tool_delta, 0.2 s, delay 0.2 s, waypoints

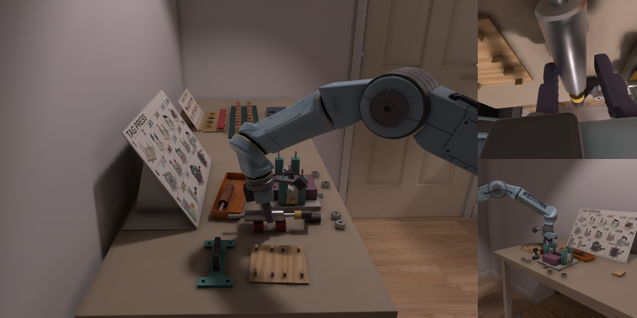R 61 481 730, 21 98 -1, 1 1 100, 37. Base. Camera 529, -1 41 91, 100 3 0

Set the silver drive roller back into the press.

R500499499500500501463 B500500500
